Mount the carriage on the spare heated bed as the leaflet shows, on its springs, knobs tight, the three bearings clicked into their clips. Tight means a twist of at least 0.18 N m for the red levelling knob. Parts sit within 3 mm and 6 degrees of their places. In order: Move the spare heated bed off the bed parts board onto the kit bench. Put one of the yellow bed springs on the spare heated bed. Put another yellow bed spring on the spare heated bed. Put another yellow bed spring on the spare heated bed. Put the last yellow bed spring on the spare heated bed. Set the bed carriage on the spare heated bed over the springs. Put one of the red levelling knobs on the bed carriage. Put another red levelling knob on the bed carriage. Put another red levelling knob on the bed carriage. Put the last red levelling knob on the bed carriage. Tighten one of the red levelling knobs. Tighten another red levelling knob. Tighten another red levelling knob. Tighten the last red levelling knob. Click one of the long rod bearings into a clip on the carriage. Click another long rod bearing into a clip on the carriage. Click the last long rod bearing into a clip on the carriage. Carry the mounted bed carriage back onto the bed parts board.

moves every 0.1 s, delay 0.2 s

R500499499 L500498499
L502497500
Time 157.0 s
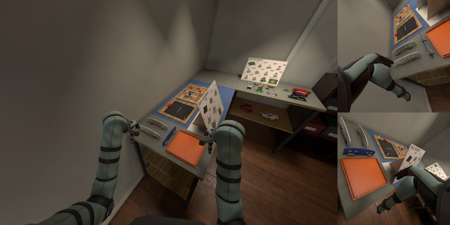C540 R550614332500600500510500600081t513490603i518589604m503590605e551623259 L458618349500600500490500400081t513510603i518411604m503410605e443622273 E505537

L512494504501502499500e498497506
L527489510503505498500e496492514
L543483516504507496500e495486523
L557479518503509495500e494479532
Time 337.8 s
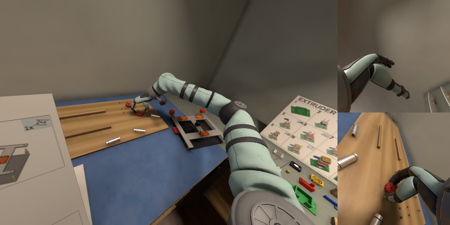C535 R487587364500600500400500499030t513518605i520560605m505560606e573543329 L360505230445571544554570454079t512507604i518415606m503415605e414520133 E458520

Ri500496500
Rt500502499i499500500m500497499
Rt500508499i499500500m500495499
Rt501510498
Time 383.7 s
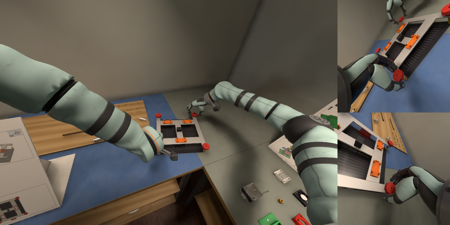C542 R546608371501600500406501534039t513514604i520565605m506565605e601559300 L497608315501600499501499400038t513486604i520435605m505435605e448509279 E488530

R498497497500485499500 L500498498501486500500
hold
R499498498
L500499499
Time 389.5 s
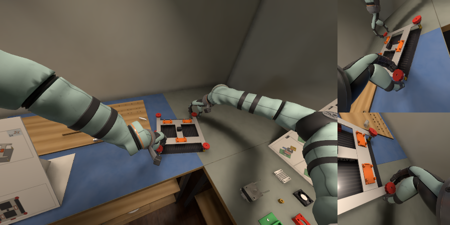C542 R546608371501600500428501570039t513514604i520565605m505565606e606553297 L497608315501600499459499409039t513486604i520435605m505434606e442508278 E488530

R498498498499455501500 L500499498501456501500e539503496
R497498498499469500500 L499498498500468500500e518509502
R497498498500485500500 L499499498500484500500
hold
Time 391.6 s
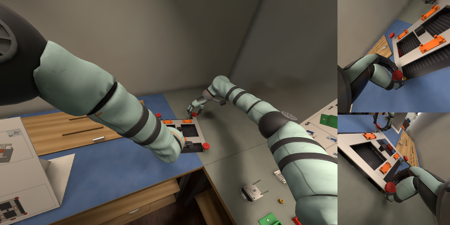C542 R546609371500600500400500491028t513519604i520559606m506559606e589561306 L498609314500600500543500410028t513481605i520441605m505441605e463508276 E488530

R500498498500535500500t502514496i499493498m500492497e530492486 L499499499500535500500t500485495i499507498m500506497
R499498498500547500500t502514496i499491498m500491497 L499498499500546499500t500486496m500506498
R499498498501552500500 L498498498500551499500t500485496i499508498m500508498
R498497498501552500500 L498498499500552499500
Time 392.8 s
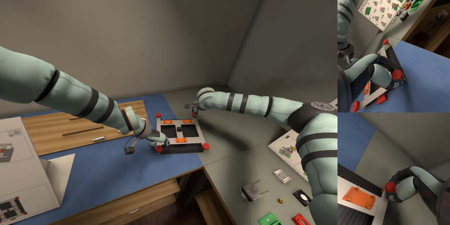C542 R546609370499600499523501597024t512521604i520558605m505558605e599548302 L498609314500600501401500489024t514479604i520443605m505443605e442510279 E488530

R498497499500544498500 L498499500500544501500
R498497499500535498500 L499498499500534501500e513524509
R499497498501521499500 L500498498500520500500
hold
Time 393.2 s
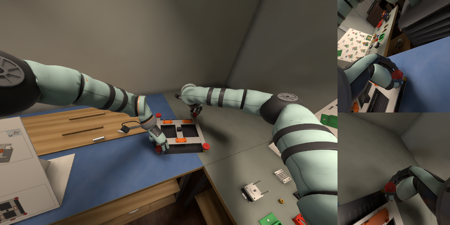C542 R546609370499600500583501556024t512521604i520558605m505557605e582547309 L497608314500600500419500559024t514479604i520443605m505443605e446520284 E488530

R499497498t503514497i499493499m500493498
Rt502509498i499496499m500496499 Lt499486496i499507499
hold
hold
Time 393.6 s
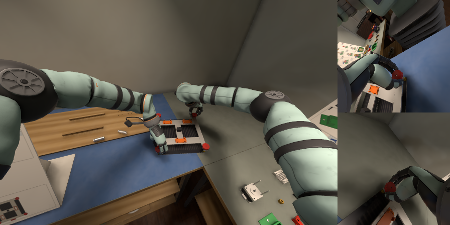C542 R545609370500600501592500540025t512521604i520558605m505558606e577547310 L497609314500600500431500572024t514479604i520443605m505443605e447524285 E488530

Rt502508498 L500498498
Lt498487497i499506499m500506498
Rt502509498 Li499505499
Rt502510498i500495499m500495498 Lt498488498m500505498
L500498498
Ri499494499 Lt499489498i500504499m500504498
Rt502510498 Lt498491498i500503499m500503499
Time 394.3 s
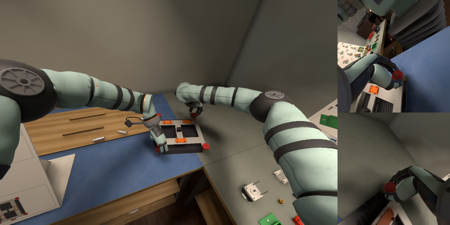C542 R545609370500600501592500540025t512521604i520558605m506558606e577547311 L497609314500600500431500572024t513480605i520443605m505443605e447524285 E488530

L499498498t498493498i500502499e511497499
Lt498494498m500502499e519494498
Rt501508499i500496499m500496499 L500498498t499496499i500502500e519495498
R499497499500499500500t500503500i500499500m500499500 L500498498500499500500t500498500i500501500m500501500
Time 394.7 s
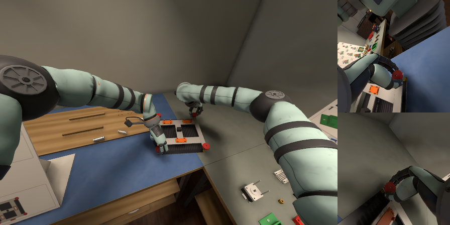C542 R545609370500600501592500540025t513521604i520559605m506558605e577546310 L498608314500600500431500572025t512480605i520442605m505442605e449522284 E488530

R499498498500494500500t500499500i500501500m500501500 L499498498500494500500t501500500i500499500m500499500e495501501
R499498498500475500500i500501500m500501500 L499498499500475500500t500501500i500499500m500499500e477495499
R500498498500455500500t500498500i500502500m500502500e537504489 L499498499501455500500t500501500i500498500m500498500
R500498498500446500500t500497500i500502500m500503500 L499498498501445500500t500502500i500497500m500498500
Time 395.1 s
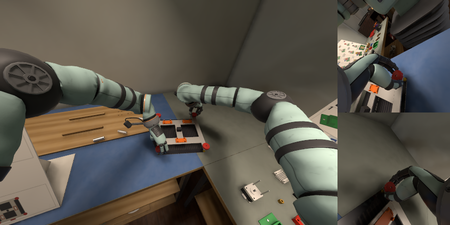C542 R545609370500600500588500548027t513520605i520560606m506559606e578547310 L498609314500600500425500566027t512481605i521442605m505441605e452520283 E488530

R500498498500443500500t500494500i500505500m500506500 L500497498500443500500t500506500i500494500m500494500
R500498499500443501500t500495500 L499498499500443499500t501505500m500495500
R500498499500444501500t500497500m500503500e531502482 L499499499500444499500i499497500
R500498499500445501500 L498499499500446500500
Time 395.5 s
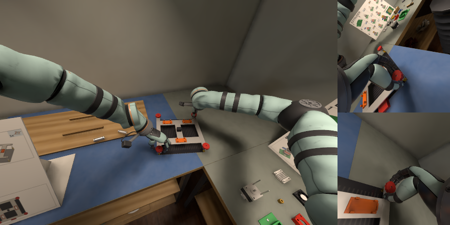C542 R545609370500600499525501597035t513516604i520563606m506564606e596549304 L498609314500600500400500490035t512485605i521437605m505437605e442511280 E488530

R500498499500447501500 L498499498500448501500
R500498500501449502500 L499498498501449500500
R501498500501450502500 L499498498501449500500e522501504
R500498500500448501500 L500498498501447500500
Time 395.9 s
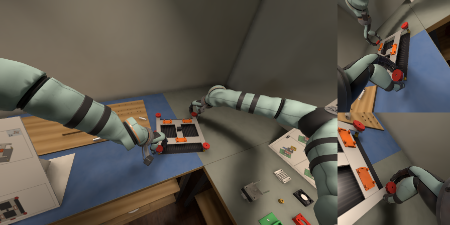C542 R545608370501600499446501584039t513514604i520565606m506565606e606549297 L498608314500600499439499421039t513487605i520435605m505435605e435510278 E488530

R500498499499445501500 L501498499501445501500
R499498499500450501500 L500499499500450501500
R498498499500459501500 L499499499501459501500
R497498498500473500500 L499498498501474501500
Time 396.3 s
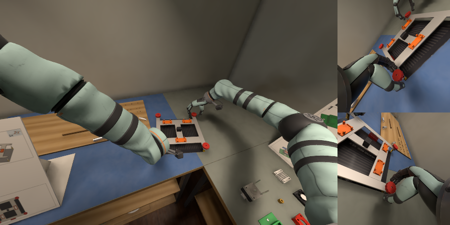C542 R546609371500600500402500521039t513514604i520565606m506565606e600558301 L497608314501600499515499401039t513487605i520435605m505435605e449509279 E488530

R497497497500488500500 L499498498500489500500
L500498498500497500500
hold
hold
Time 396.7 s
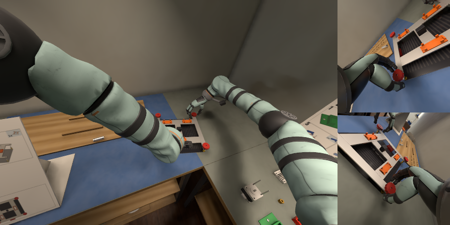C542 R545608370499600501401499488039t513514604i520565606m506565606e589561306 L497608314500600499545499411039t513487605i520435605m505435605e461508276 E488530

hold
hold
L499499500
L499499500
hold
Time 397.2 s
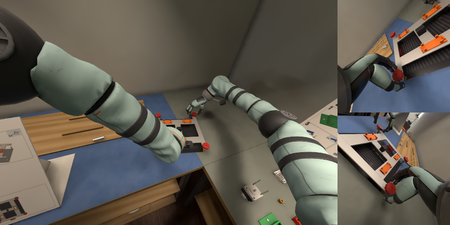C542 R545608370499600500401499488039t513514604i520565606m506565606e589561306 L497608314500600500545500411039t513487605i520435605m505435605e462508276 E488530

hold
R500498499t500504500i500496500m500496500 Lt500495500i500504500m500504500
R501498500500501500500t500506500i500494500m500494500 L500499499t500494500i500505500m500505500
R500498499 L500499499500501500500t500494500i500505500m500505500
R499498498500502499500t500505500i500494500m500494500 L500499499500502500500t500495500i500505500m500505500
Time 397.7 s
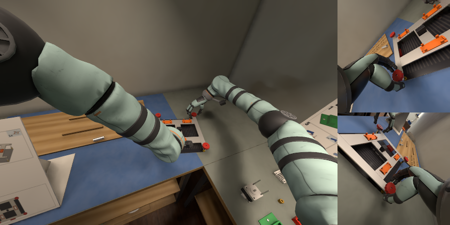C542 R545608371499600500401499488038t513515604i520565606m506565606e589561306 L497608314500600500545500411038t513486605i520436605m505435605e462508276 E488530

R500498498500503499500t500501499i500498499m500498499e499505500 L500498499501503500500t500498500i500501500m500501500
R500498498500505500500t500506499i500496499m500496498 L499498499501506500500t500494499i500503499m500502499e498499500
R500499498500512500500t501512497i499494498m500494497 L499498499500512500500t500489497i500505499m500505498
R500498498500521500500t501515496i499493498m500493497 L499498499500521500500t500486496i499506498
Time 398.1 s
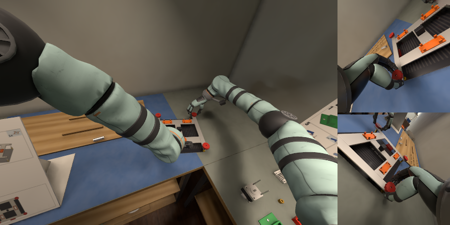C542 R546608371500600500400500491027t513520605i520559606m506559606e589561306 L498608314500600500543500410027t513481605i520441606m505441606e461509276 E488530

R499498498500535500500 L499499499500535500500t500486496i499508498m500507498
R499498498500547500500t502514496i499492498m499492498 L499499498500546500500
R499498498501552500500 L498498498500551499500t501485496i499508498m500508497
R499498498501552500500 L498498499500552499500e453509501
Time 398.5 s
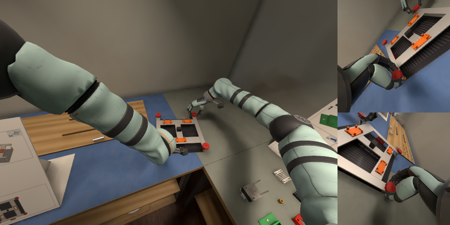C542 R545609371501600500403501524024t512522604i520558605m506559605e598561301 L498609315499600500511500401024t513479604i520442605m505441605e452509278 E488530

R499498498501551501500 L498499499500552499500
R499498498501551501500 L498499499500552500500t500485496m500508498
R499498498500552501500 L499498499500553499500
R499498498500553500500 L499498499499553499500
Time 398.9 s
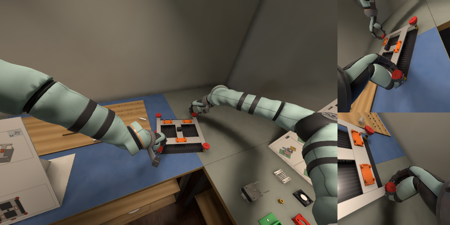C542 R546609371501600500449501586024t512522604i520558605m505558605e607552297 L498609314500600500437500422024t514479604i519442605m505442605e434512279 E488530

R498498499501553499500 L499498499499552500500
R498498499501553499500e462497521 L499498499500552500500e516517511
R498498499500552499500 L499498499500552500500e506529515
R498497499499550498500 L498498500500551500500
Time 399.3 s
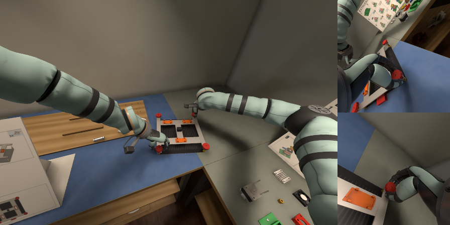C542 R545609371499600500525500597024t512521604i520558605m505558605e599551302 L498609314500600500400500491024t514479604i519442605m505442605e442510279 E488530

R498497498499543498500e456492515 L498498500500543500500e510531513
R499497498500534499500t504515496 L500498499500533501500t499486496m500507497
R499497498500519499500 L500498498500518501500
R499497498 L501498498
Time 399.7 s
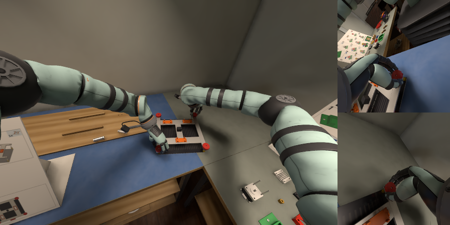C542 R545609370499600500584501555024t512521604i520557605m505558605e582548309 L497609314501600500420500560024t514479604i519443605m505442605e445521284 E488530

L500498498500501500500
Lt500484496i500507499m500507498
hold
hold
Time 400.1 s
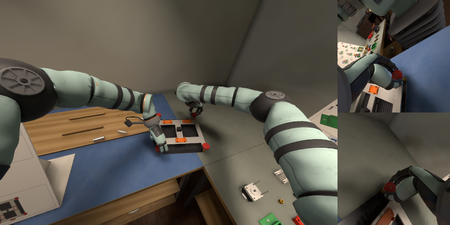C542 R545609370500600500592500540024t513521604i520558605m505558605e577547310 L497609314500600500431500573024t513479604i519443605m505442605e448524285 E488530

hold
L500498498t500487497i499506499m500506498
L500497497t500488497i499505499
Lt500489498i499504499m500505499
Lt500490498m500504499
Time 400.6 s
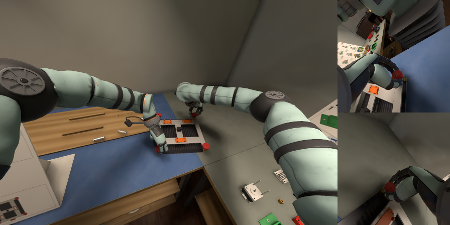C542 R545609370500600500592500540024t513521604i520558605m505558605e577547310 L497609314500600500431500573024t513479604i520443605m505442605e448524285 E488530

Lt500491498
R500497498500501500500 Lt500492498i500503499
Lt500493498m500503499
Rt501510498i499495499m501496499 Li500502499e506500500
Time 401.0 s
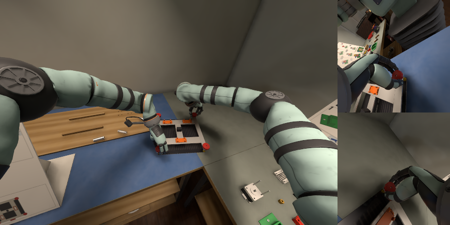C542 R545609370500600500592500540024t513521604i520558605m505558605e577547310 L497609314500600500431500573025t513480605i520443605m505442605e448523285 E488530

Rt500509498i499496499m501497499 Le510498499
R499497498500499500500t500504500i499498500m500499500 L500498498500499500500t500497500i500501500m500501500
R499498498500496500500t500500499i500501500m499500500 L500498498500496500500t500500501i500500501m500499500
R499498498500479500500t500499500m499501500 L499498498500479500500t500501500i500499500e491491497
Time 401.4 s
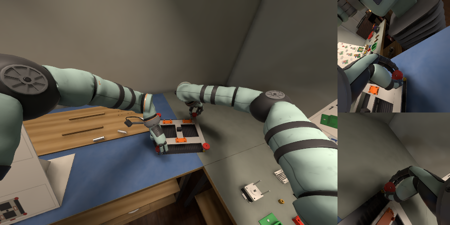C542 R545609370500600500592500540025t513521604i520558605m506558605e577547310 L497609314500600500431500573025t513480604i520442605m505442605e450522284 E488530

R499498499500458500500t500498500i500501500m500501500 L499498499501458500500t500501500i500498500m500498500
R500498498501447500500t500498500i500502500m500502500 L499498498501447500500t500502500i500497500m500498500
R500499498501444501500t500496500i500504500m500505500 L499499498500443499500t500505500i500495500m500496500
R500498499500443501500t500496500i500505500 L499498499500443499500t500505500i500495500m500495500
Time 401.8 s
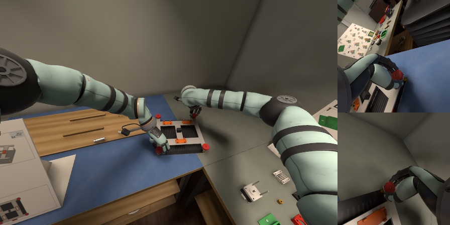C542 R545610371500600500567500575029t514519604i520560605m505560605e585549309 L498610315499600500407499537029t513482605i520441605m505440605e446518283 E488530

R500498499500443501500t499496500m501504500 L499498499500444500500
R500498498500446501500i500502500 L499499499500446500500t500501500
R500498499500448501500 L499499498500447500500
R500498500500449501500 L498498498501448500500
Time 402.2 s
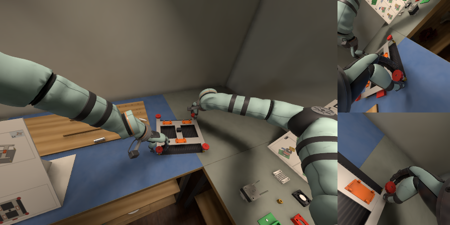C542 R545610371501600499487501599037t513515604i520565605m505564606e602551300 L498610315500600499411500454038t513486605i520436606m505435606e438510279 E488530

R500498500500449501500 L499498498501449500500
R500498500500448502500 L500499499501448500500
R500498500500446502500 L500499499500446501500e553493497
R499498499500449502500 L500499498500449501500
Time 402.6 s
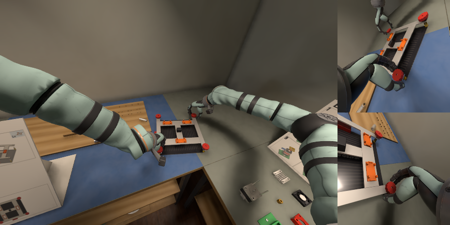C542 R546610371502600500421502561039t513514604i520565605m506565606e606555298 L497610315501600499470499405038t513486605i520435606m505435606e438512280 E488530

R498498498500457501500 L500498498501458501500
R497496498500470500500 L500497498501470501500
R497497497500486500500 L499498498501485501500
hold
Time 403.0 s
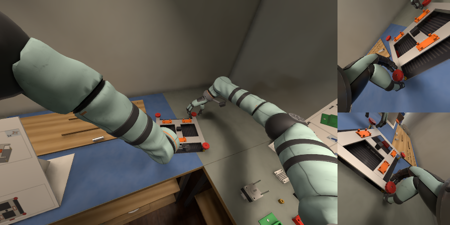C542 R545608370499600501400499496039t513514604i520565605m506565606e593561304 L497608314500600500538499407038t513486605i520435606m505435606e458507276 E488530

hold
hold
hold
hold
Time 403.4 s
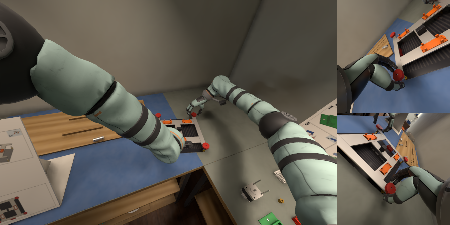C542 R545608371499600501401499489039t513514604i520565605m506565606e589561306 L497608314500600500545500411038t513486605i520435606m505435606e463507276 E488530

hold
L499499500
hold
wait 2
R500498499t500505500i500495500m500494500 L501498498t500494500i500506500m500506500
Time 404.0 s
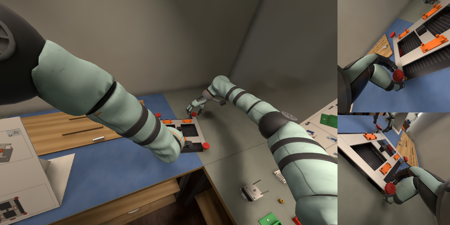C542 R545608370499600501401499489039t513514604i520565605m506565606e589561306 L497608314500600500545500411038t513486605i520435606m505435606e463508276 E488530

R500498499500501499500 L502498499500501500500
R500498499t500505500i500495500m500494500 L501499499t500494500i500506500
R500499499500501500500t500504500i500495500m500496500 L500499499500502500500t500498500i499501500m500501500
R500499498500503500500t500503500m500499499 L499499499500503500500t500493498i499503499m500503499
R500498498500506500500t500501500i500499500m500498499 L499499499500505499500t501488497i499506499m500506498
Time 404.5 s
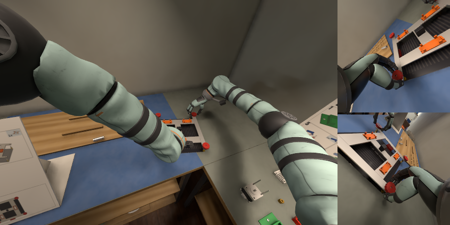C542 R545608371500600500400500490030t513518604i520561605m506560606e589561306 L498608314500600500544500410028t513481605i520441606m505440606e463508276 E488530

R500498498500512500500t501506499i499497499m500495498e510496496 L500499498500512499500t501483495i499508498m500508497
R499498498500521500500t501512497i499495498m499492497 L499498498500521500500
R499498498500535500500t502514496i499493498m499491497 L499498499500535500500i499508498m500508498
R500498498500546500500t502515496m499491497 L499498499500546500500
